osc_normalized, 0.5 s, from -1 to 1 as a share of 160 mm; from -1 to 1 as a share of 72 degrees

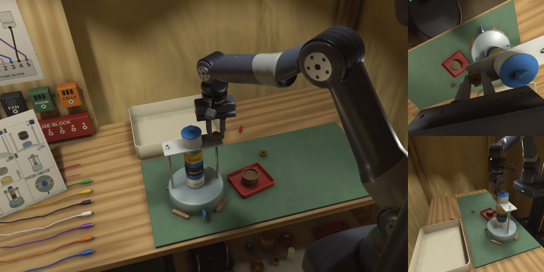R 525 289 1059, 0 0 -100, 10 100 0, 25. Base. Camera -299 498 1761, 75 -16 -64, -24 -97 -5

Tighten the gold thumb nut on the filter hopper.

[0.002, 0.000, -0.001, -0.002, -0.001, -0.833, 0.63, 0.000, 0.000, 0.000]
